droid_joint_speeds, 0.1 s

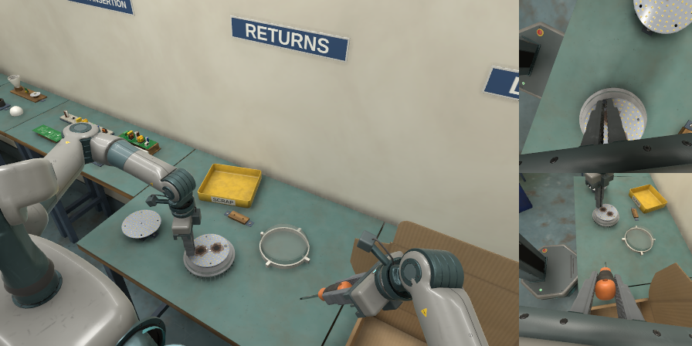R joints 99 89 -80 126 -58 77 -36, 421 -349 272, 15 55 -82, 97 -26 0, 32. L joints 85 35 -95 125 -98 86 -145, 468 120 58, 0 0 -100, 83 56 0, 7. Torso joints 663. Base. Camera -49 -470 968, 65 42 -63, 54 -84 -1

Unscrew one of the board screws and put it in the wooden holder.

[0.00, 0.00, 0.00, 0.00, 0.00, 0.00, 0.00, 1.00, -0.09, 0.00, 0.12, -0.02, 0.02, 0.11, 2.07, 1.00, -0.001, 0.000, 0.000, 0.00]
